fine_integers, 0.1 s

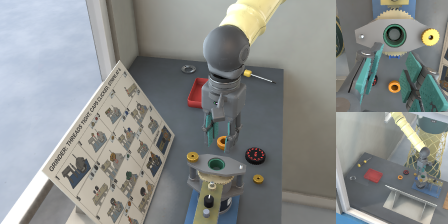R 810 -12 203, -1 1 -100, 90 -44 -1, 37. Base. Camera 844 585 760, 11 -77 -63, -99 -10 -5
81032,-1207,20285,-26542,-16577,68,3730,0,0,0

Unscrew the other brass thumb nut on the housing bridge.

84304,165,19757,-27852,-14491,-37,3729,-2,1,-2
